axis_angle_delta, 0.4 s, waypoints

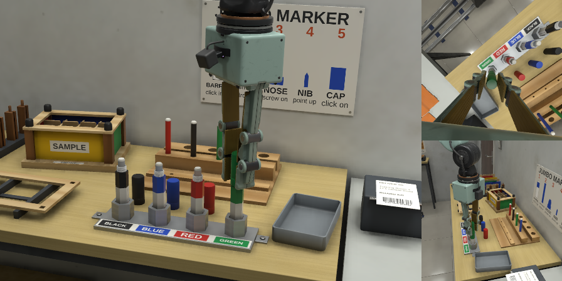R 751 -416 129, 0 0 -100, 73 68 0, 33. Camera -163 -594 508, 92 23 -33, 25 -97 2

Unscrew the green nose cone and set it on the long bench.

position: 0.0 0.0 0.0; rotation: 0.00 0.00 -1.00 36.9
